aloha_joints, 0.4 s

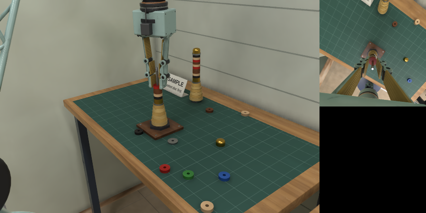R joints 65 24 109 0 48 0, 314 -615 991, 0 0 -100, -91 -41 0, 29. Torso joints 8. Camera -501 -74 1343, 75 -50 -42, -57 -82 -4
[1.139, 0.412, 1.900, 0.001, 0.833, 0.003, 0.17, 0.008]

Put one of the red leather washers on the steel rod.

[1.139, 0.413, 1.899, 0.001, 0.833, 0.003, 0.30, 0.008]
